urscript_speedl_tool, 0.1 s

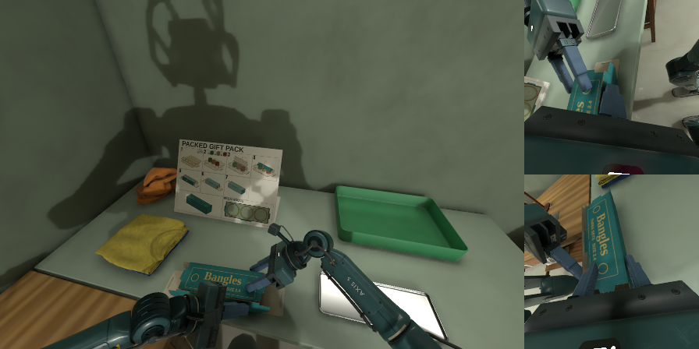R -25 538 285, -78 62 -7, 14 28 95, 51. L -48 545 210, 74 61 30, -16 58 -80, 0. Base. Head -5 34. Camera 598, 0 57 82, 100 0 0

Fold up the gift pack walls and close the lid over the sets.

speedl(in_tool([0.011, 0.006, -0.008, 0.06, 0.07, 0.12]), a=5) # right
rq_move(140) # right
speedl(in_tool([-0.012, -0.017, 0.007, 0.00, 0.00, 0.00]), a=5) # left
rq_move(255) # left
set_base([0.000, 0.000, 0.00])
set_head([0.00, 0.00])
